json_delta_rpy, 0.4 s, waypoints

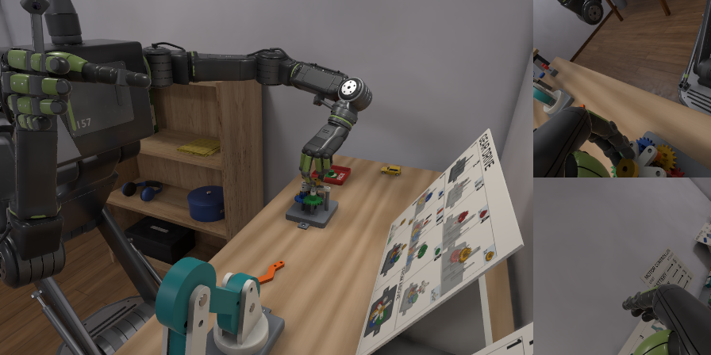R 539 -248 428, 95 32 -2, 32 -92 23, 96, tips 15 -12 123, 21 106 124, 4 106 125, -13 107 122, -28 104 102. L 509 283 99, 1 -1 -100, 30 95 0, 16, tips 14 -32 124, 24 -62 125, 6 -63 126, -10 -43 56, -22 -42 51. Base. Camera 878 -458 491, -52 74 -43, 82 57 -1

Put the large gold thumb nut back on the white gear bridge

{"right": {"position": {"x": -0.5, "y": -0.3, "z": 0.1}, "rotation": {"roll": 0.0, "pitch": -0.1, "yaw": 0.0}}, "left": {"position": {"x": -1.0, "y": 0.1, "z": 1.4}, "rotation": {"roll": 0.1, "pitch": 0.5, "yaw": -26.5}, "grip": 0.01, "thumb": {"thumb_x": 4.9, "thumb_y": -27.8, "thumb_z": -11.0}, "index": {"index_x": -2.7, "index_y": 15.4, "index_z": -5.6}, "middle": {"middle_x": -0.5, "middle_y": 16.2, "middle_z": -8.1}, "ring": {"ring_x": -0.2, "ring_y": -0.2, "ring_z": -0.6}, "little": {"little_x": 0.5, "little_y": -0.1, "little_z": -0.1}}, "base": {"forward": 0.1, "left": 0.1, "turn_left": 0.0}}
